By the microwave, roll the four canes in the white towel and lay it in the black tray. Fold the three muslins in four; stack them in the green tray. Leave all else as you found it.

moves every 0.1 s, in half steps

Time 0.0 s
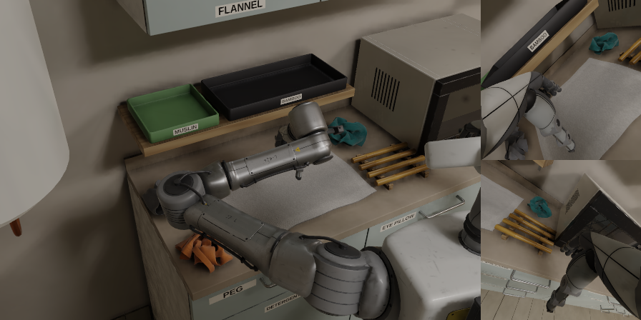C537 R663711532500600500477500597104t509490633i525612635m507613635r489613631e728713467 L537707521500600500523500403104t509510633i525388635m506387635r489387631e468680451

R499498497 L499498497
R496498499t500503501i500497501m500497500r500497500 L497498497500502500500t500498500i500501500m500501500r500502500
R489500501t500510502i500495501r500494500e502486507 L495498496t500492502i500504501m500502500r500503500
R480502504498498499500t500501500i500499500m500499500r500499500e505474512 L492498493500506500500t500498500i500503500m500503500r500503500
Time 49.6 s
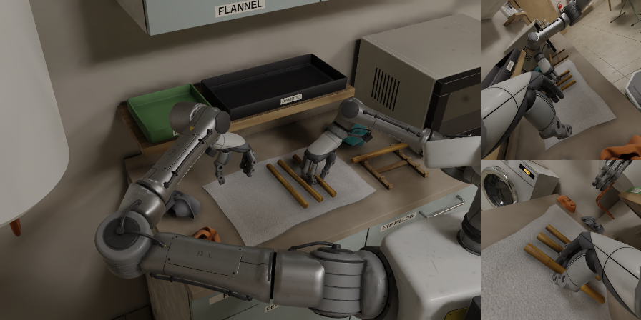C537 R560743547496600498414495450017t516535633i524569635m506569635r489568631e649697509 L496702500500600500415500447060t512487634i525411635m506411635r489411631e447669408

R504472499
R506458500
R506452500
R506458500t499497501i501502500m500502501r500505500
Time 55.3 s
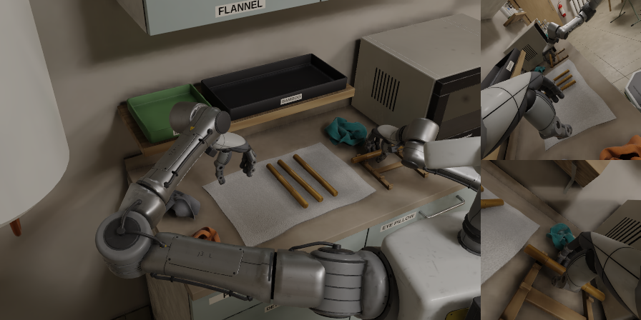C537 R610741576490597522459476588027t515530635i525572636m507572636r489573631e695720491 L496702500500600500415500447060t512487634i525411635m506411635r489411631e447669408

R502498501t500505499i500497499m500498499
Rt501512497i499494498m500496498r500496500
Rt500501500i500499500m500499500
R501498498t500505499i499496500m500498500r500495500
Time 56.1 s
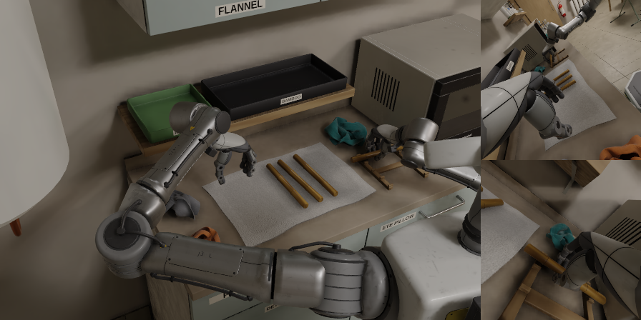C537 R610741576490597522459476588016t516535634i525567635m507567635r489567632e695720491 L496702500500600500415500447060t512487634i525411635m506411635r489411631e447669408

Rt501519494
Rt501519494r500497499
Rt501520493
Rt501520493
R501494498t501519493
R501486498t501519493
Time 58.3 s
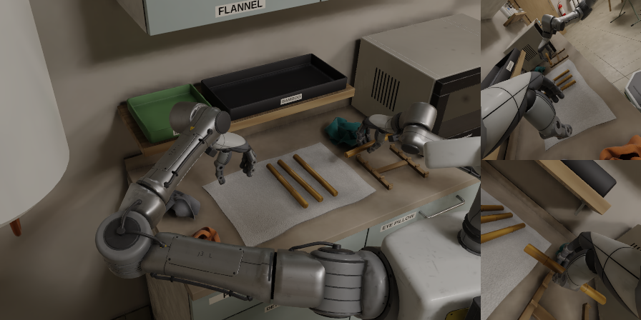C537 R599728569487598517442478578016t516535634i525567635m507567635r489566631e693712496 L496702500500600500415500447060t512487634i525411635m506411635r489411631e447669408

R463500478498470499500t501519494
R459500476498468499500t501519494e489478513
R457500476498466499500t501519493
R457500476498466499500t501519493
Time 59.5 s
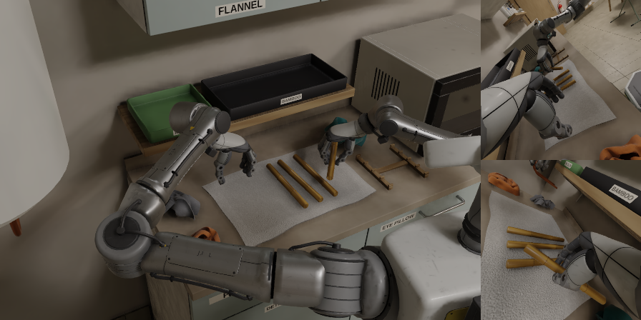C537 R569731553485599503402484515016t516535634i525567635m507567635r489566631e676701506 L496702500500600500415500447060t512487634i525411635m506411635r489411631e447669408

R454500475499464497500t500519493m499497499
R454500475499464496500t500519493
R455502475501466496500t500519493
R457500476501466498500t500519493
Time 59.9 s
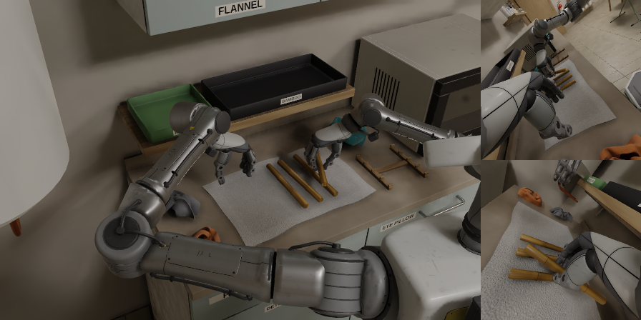C537 R559732548487599498401487489016t516535634i525567635m506567635r489566631e664698509 L496702500500600500415500447060t512487634i525411635m506411635r489411631e447669408

R461500477501468498500t500519494
R463500478501470498500t500519494
R464500480501472498500t500519494
R468500481501474498500t500519493
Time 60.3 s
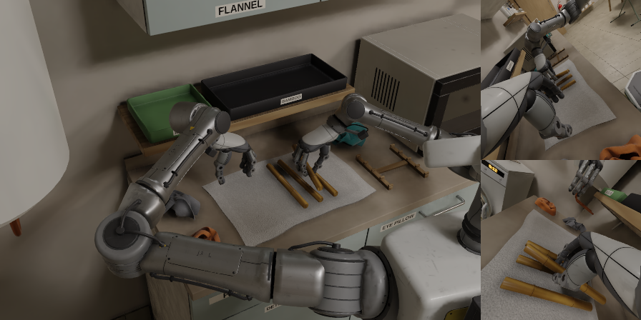C537 R551732543489599496406488468016t516535634i525567635m506567635r489566631e652696509 L496702500500600500415500447060t512487634i525411635m506411635r489411631e447669408

R472498483501478496500t500519493
R476498484503480499500t500519493
R481498488503484499500t500519493
R485500489501486498500t500519493
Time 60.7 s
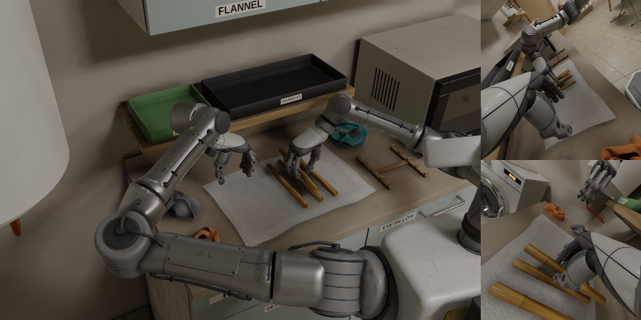C537 R545732540491600496412490454016t516535634i525567635m506567635r489566631e643694509 L496702500500600500415500447060t512487634i525411635m506411635r489411631e447669408

R488500490501490498500t500519493
R494498494500494500500t500519493
R497496495502496501500t500519493
Rt500519493
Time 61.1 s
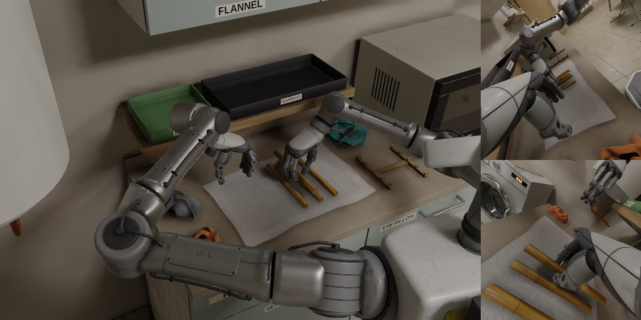C537 R543733539492600495415491449016t516535634i525567635m506567635r489566631e639693509 L496702500500600500415500447060t512487634i525411635m506411635r489411631e447669408

Rt499519493
Rt499519493
Rt499519493
R503502499t499519493
R503508499t499519493m501497499
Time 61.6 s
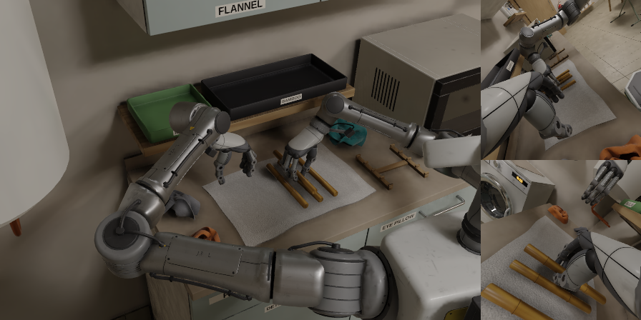C537 R543733539492600496415491449016t516535634i525567635m506567635r489566631e639693509 L496702500500600500415500447060t512487634i525411635m506411635r489411631e447669408

R501516496t499519493
R501524496t499519493
R501524496t499519493
R501520496t499519493
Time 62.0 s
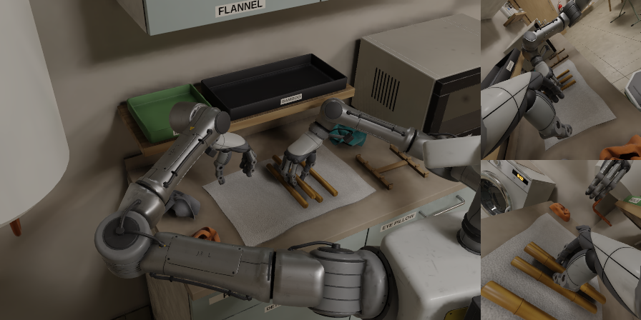C537 R543737539492600496415491449015t516536633i525567635m507568635r489567632e638695508 L496702500500600500415500447060t512487634i525411635m506411635r489411631e447669408

R503514497t499518494i498489496
Rt499517495i498488496m499495499
Rt498515495i498487496r500495498
Rt498515495
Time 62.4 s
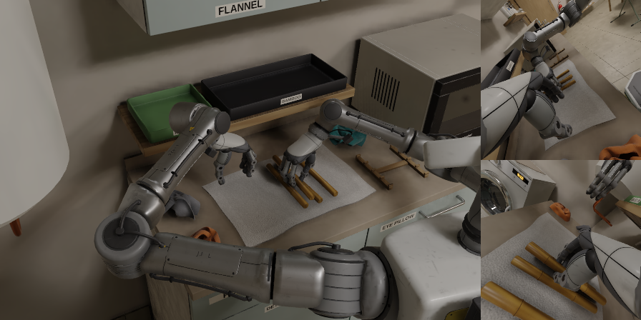C537 R542738539492600496415491448015t517538633i525569635m506568636r489568632e638695508 L496702500500600500415500447060t512487634i525411635m506411635r489411631e447669408

Rt499508498i499493498m500497499r500497499
R504510499t500499500i500499500m501500500r500500501
Ri500500499m501501500r500501500
Rt500498500i500500499
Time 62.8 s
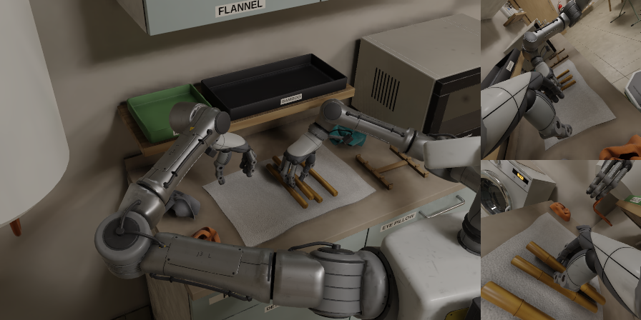C537 R542738539492600496415491449017t517538632i525571635m507570636r489570632e638696508 L496702500500600500415500447060t512487634i525411635m506411635r489411631e447669408

Rm500500499r500500499
Ri500499500
Rt499496501
Ri500498500
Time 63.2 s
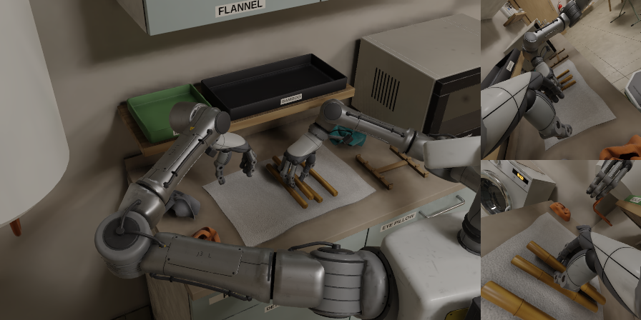C537 R542738539492600496415491449017t517538632i525572635m507571636r488570632e638696508 L496702500500600500415500447060t512487634i525411635m506411635r489411631e447669408

Rt499495502
Rt498492503i500499500m499499499r500498499
Rt499497501i500498499m499498499
Rt499501500i500495499m499497499r500498499
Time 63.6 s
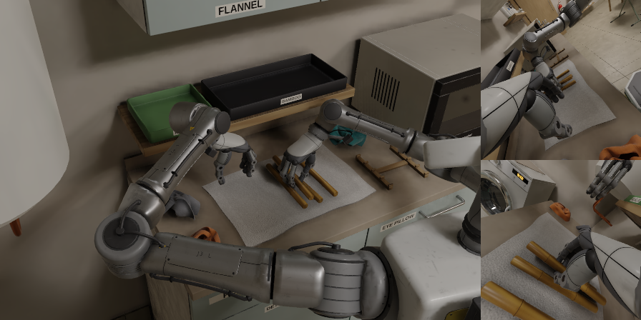C537 R542738539492600496415491449017t517538632i525571635m506571635r488570631e638696508 L496702500500600500415500447060t512487634i525411635m506411635r489411631e447669408

R504506499t499503500
R504502499t499503500i499495499m500497499
R503494497t500504499i499497499m500499500
R503492497t500503499r500501500
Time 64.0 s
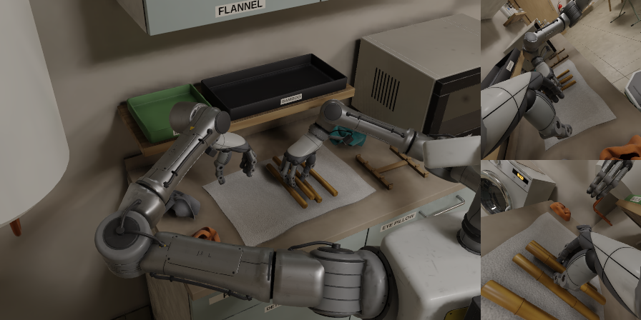C537 R543739539492600496415491449017t516536633i524570635m506569635r488569631e638696508 L496702500500600500415500447060t512487634i525411635m506411635r489411631e447669408

R503490497t500501500i500499500
Rt500501500m500499500r500500501
R503494499t500501500i500501500m500500499r500499500
Rt500500499m500501500r500500499
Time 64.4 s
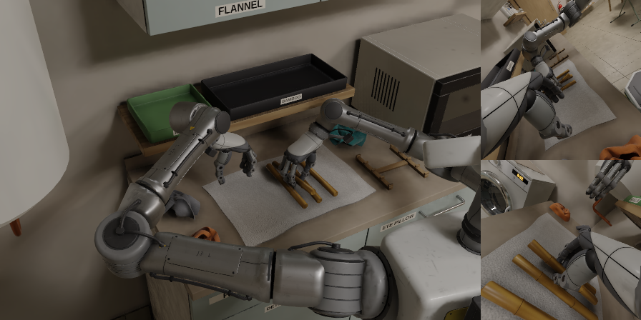C537 R543737539492600496415491449019t516535633i524570635m506570635r488569632e638695508 L496702500500600500415500447060t512487634i525411635m506411635r489411631e447669408

R503496499i500501500r500501499
R503496497t500499500i500502500m500502500r500502500
Rt500499500
R503492497t499497501r500503500
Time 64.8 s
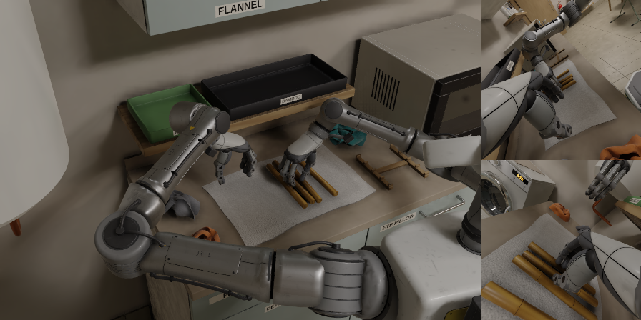C537 R543737539492600496415491449022t516534633i524572635m506572635r488571631e638695508 L496702500500600500415500447060t512487634i525411635m506411635r489411631e447669408

R504486499t499496501m500501500
R506478500t499495501r500502500
R506472500
R506474500m500501500e496480505
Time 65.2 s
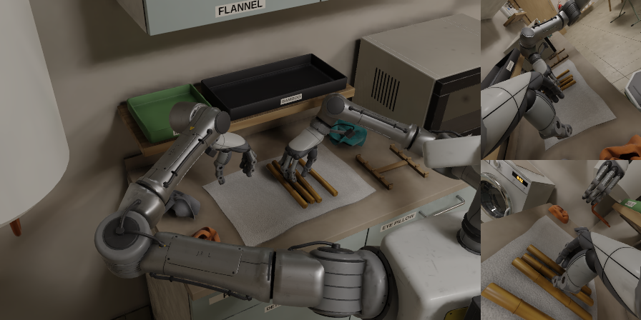C537 R543733539492600496415491449027t515529634i524573635m506572635r488573631e639694509 L496702500500600500415500447060t512487634i525411635m506411635r489411631e447669408

R506478500
R504486499t500499500
hold
hold
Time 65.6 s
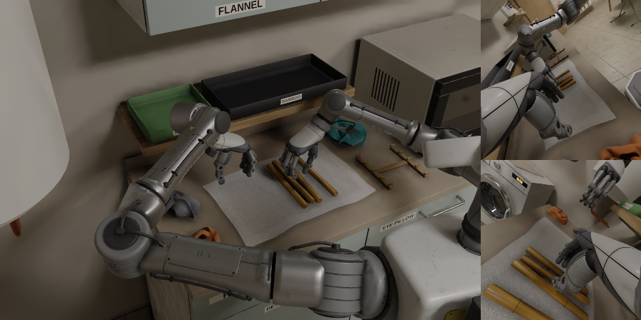C537 R544731539492600496415491449028t515529634i524573635m506573635r488573631e640691509 L496702500500600500415500447060t512487634i525411635m506411635r489411631e447669408

R509496497500502500500t500498500i501502500m500501500r500502500 L506500502t500499500i500501500m500501500r500501500
R520494498500504500500t499497500i501503500m500503500r500503500 L511502506502500501500t500496500i500502500
R532490500501508498500 L521506513504498501500t500491500i500505500m500502500
R540486498501512498500t500498500i500502500r500502500 L527510519506498502500t500499500i500501500m500501500r500501500
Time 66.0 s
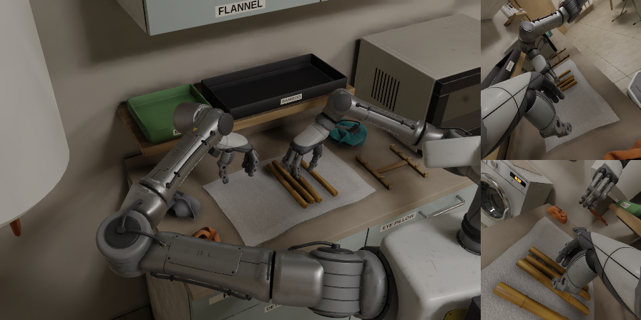C537 R548729539493600496412492452034t515526634i525575635m506576635r488576631e644692510 L498703502500600501416501446052t513482634i525414636m506412635r489411631e448670409

R547484498501514496500t500498500i500502500m500502500r500502500 L536514526506496502500m500501500
R551486498501514496500t500498500i500502500r500502500 L540516532508496502500i500499500m500501500r500502500
R551490498501514498500t500497500i500503500m500502500r500502500 L545520537510496503500t500501500
R551492499501516498500m500502500r500502500 L548524541510496503500i500501500m500501500
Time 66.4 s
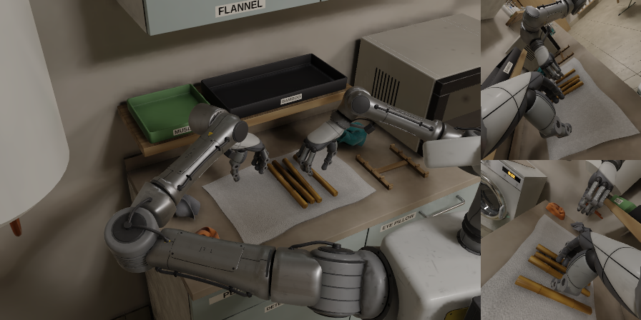C537 R557727540495600498408494460037t514524634i525578635m506577635r488578631e656692510 L505706509498600506417502444055t513485634i525413635m506413635r489413631e449674416

R546496500499516497500 L551526544509494505500t500495500i500502500m500501500
R545500498499516497500t500499500m500502500 L555526545509494505500t500499500m500502500r500501500
R547502498501518498500t500499500r500501500e550500495 L556526547511494504500t500496500i500502500
R549504499501520498500t500499500i500501500 L558524550511494504500t500501500r500502500
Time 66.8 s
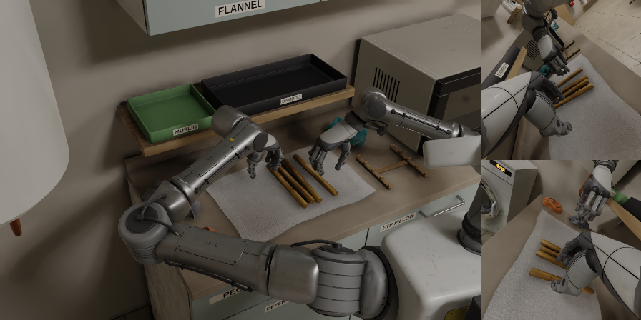C537 R567727540496600499404496474041t514522634i525579635m506580635r488580631e667693510 L517713521495599512420503441050t513482634i525415636m506415635r489414631e453680426

R551504499501520498500t500499500 L556524549511494504500
R551506499501522498500t500499500m500501500r500501500 L554524549510494503500t499500500
R551508499501522498500t500499500 L552524546510496503500m500501500
R549508497499522497500t500498500i500501500r500501500 L550522546509496505500
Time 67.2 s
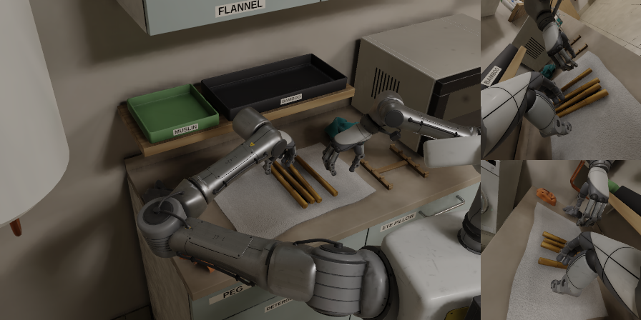C537 R578729540498600500401498490043t514521634i525580635m506581635r488581631e679694507 L527718531492598518422505438050t513482634i525416636m506416635r489415631e460687437

R547508498499522497500 L546520546509494505500
R544510499501522498500i500502500m500501500r500501500 L545518548508494502500i500501500r500501500
R542512499501520498500 L547516551508494502500
R537510497501518498500t500499500r500501500 L550518554507494504500
